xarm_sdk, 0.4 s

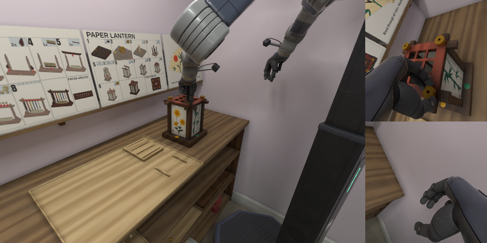R 303 -198 328, 0 0 -100, 83 -56 0, 34, tips 15 23 125, 24 71 126, 6 71 125, -10 40 67, -21 39 60. L 410 223 232, 0 0 -100, -87 50 0, 18, tips 16 -29 124, 24 -62 125, 6 -63 125, -10 -40 63, -21 -39 57. Base. Camera -256 693 498, 76 -49 -41, -53 -85 3
right.set_servo_cartesian([302.9, -198.1, 327.6, 179.8, 0.1, 56.0])
right.set_gripper_position(298)
right.move_thumb(14.9, 22.6, 124.6)
right.move_index(23.8, 71.3, 125.5)
right.move_middle(6.3, 71.2, 125.1)
right.move_ring(-9.8, 40.2, 66.6)
right.move_little(-21.2, 39.2, 59.9)
left.set_servo_cartesian([409.5, 223.0, 232.1, 179.7, 0.0, -119.9])
left.set_gripper_position(157)
left.move_thumb(15.6, -29.5, 123.6)
left.move_index(23.7, -61.8, 125.0)
left.move_middle(6.3, -62.6, 124.7)
left.move_ring(-9.6, -39.8, 63.3)
left.move_little(-21.2, -39.0, 56.8)
base.move(0.0, 0.0, 0.0)

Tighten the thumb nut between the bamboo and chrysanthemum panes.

right.set_servo_cartesian([303.0, -198.1, 327.6, 179.8, 0.1, 56.0])
right.set_gripper_position(299)
right.move_thumb(15.0, 22.8, 124.6)
right.move_index(23.7, 70.9, 125.5)
right.move_middle(6.3, 70.7, 125.0)
right.move_ring(-9.9, 41.1, 66.1)
right.move_little(-21.3, 39.1, 59.7)
left.set_servo_cartesian([408.7, 223.1, 231.1, 179.7, -0.1, -139.1])
left.set_gripper_position(24)
left.move_thumb(15.6, -41.5, 120.6)
left.move_index(22.7, -54.8, 123.0)
left.move_middle(6.3, -56.6, 122.7)
left.move_ring(-9.6, -39.8, 58.6)
left.move_little(-20.7, -39.2, 53.4)
base.move(0.0, -0.1, 0.0)
